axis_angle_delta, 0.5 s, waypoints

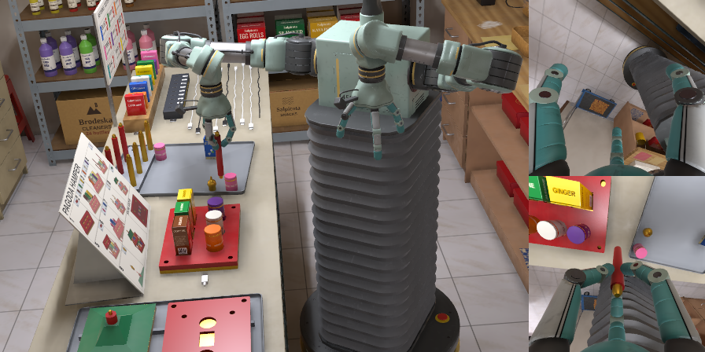R 365 -323 203, 0 -1 -100, -99 -14 0, 12, tips 0 -13 146, 13 7 146, -13 7 146. L 422 162 329, 0 0 -100, 0 -100 0, 142, tips 0 82 147, 71 -41 147, -71 -41 147. Base. Camera 1888 768 1124, -74 -46 -49, -49 87 -8

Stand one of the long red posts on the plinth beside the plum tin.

right position: 3.1 5.4 -2.5; rotation: 0.83 -0.24 0.50 0.5; gripper: 0.0; thumb: 0.0 1.4 -0.8; index: -1.7 -1.0 -1.1; middle: 1.8 -1.0 -1.1
left position: 0.0 0.1 0.0; rotation: -0.88 -0.48 0.06 0.1
base: 0.0 0.0 0.0
